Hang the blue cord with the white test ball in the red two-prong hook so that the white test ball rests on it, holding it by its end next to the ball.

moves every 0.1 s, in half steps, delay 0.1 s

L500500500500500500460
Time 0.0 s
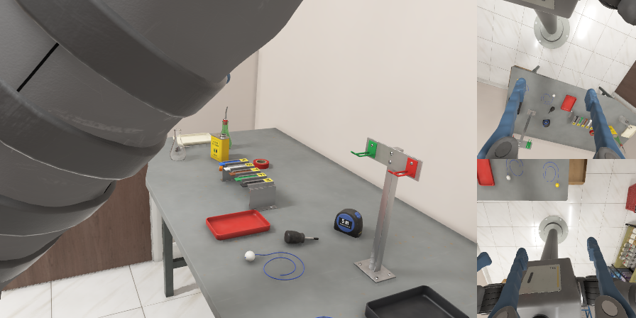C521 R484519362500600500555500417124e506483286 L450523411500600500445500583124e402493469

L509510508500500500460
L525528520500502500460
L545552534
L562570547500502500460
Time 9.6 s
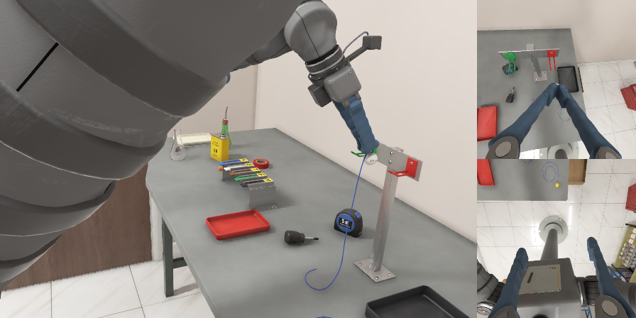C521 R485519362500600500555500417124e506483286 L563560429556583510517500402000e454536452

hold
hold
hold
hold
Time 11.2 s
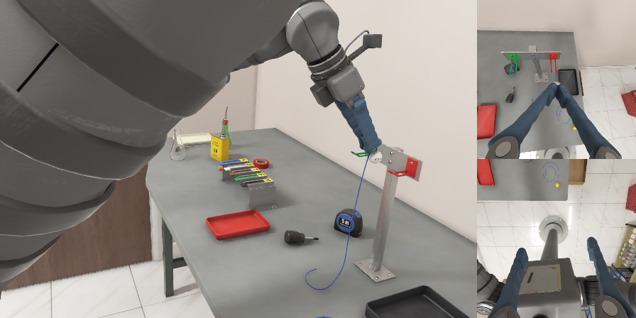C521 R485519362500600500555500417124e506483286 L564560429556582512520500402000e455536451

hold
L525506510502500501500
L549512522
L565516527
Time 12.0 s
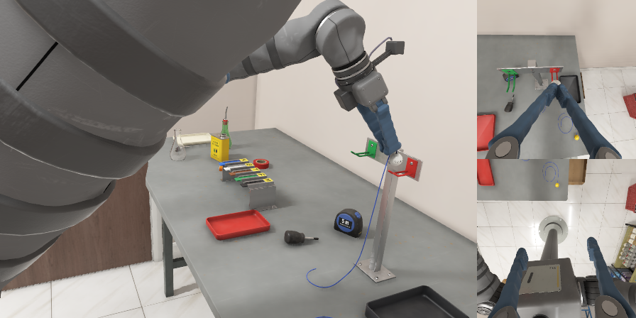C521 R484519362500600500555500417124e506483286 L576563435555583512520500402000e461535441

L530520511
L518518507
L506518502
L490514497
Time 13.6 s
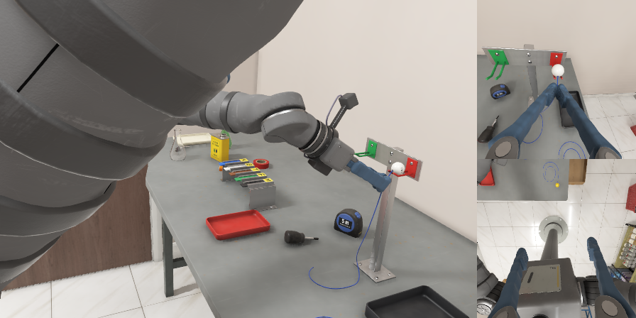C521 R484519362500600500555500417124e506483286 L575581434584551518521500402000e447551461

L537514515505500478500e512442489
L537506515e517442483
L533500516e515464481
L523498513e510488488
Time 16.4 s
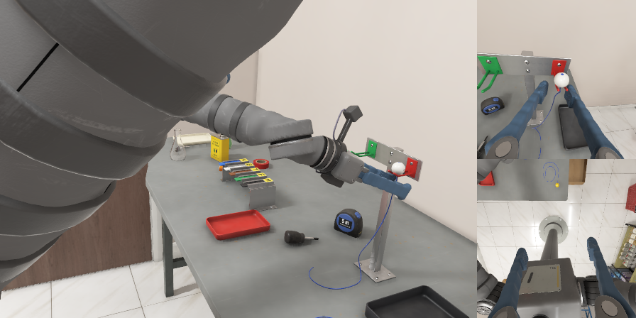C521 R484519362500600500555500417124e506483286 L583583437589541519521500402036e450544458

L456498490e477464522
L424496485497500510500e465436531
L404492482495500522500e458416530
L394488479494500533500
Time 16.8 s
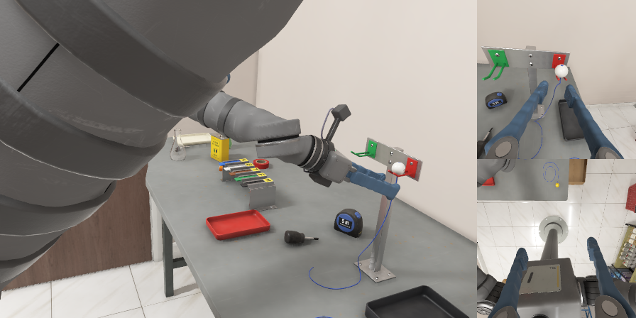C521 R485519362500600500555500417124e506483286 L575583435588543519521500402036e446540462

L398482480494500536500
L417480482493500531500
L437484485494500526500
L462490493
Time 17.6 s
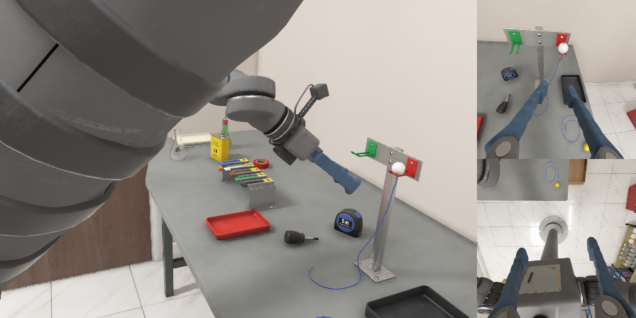C521 R485519362500600500555500417124e506483286 L556579431576563516521500402036e437523466

hold
hold
hold
hold
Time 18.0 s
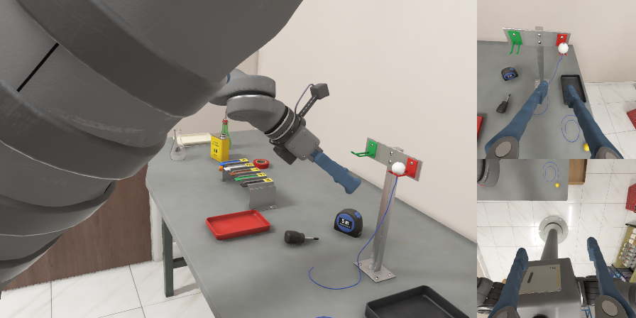C521 R484519362500600500555500417124e506483286 L556579431576563516521500402036e437523466

hold
hold
hold
hold
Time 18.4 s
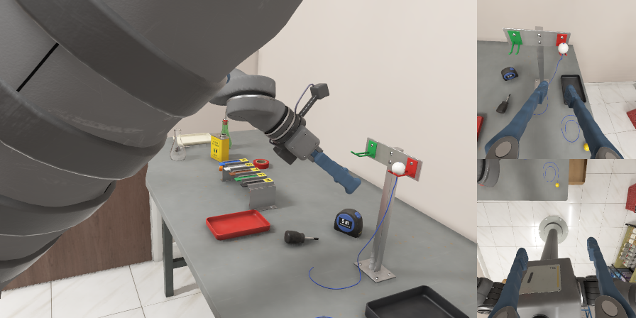C521 R484519362500600500555500417124e506483286 L556579431576563516521500402036e437523466

done
